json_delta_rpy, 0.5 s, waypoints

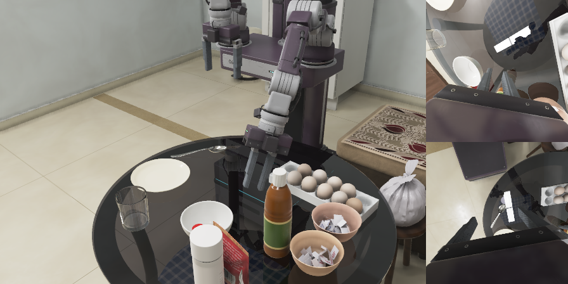R 403 58 787, 0 0 -100, 0 100 0, 110. L 632 362 612, 42 -3 -91, -67 67 -33, 28. Camera 1323 901 1239, -62 -61 -49, -68 73 -5

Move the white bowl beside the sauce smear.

{"right": {"position": {"x": 0.0, "y": 0.0, "z": -0.4}}, "left": {"position": {"x": 21.7, "y": -26.0, "z": 0.1}, "rotation": {"roll": -20.7, "pitch": -1.2, "yaw": 19.3}}}
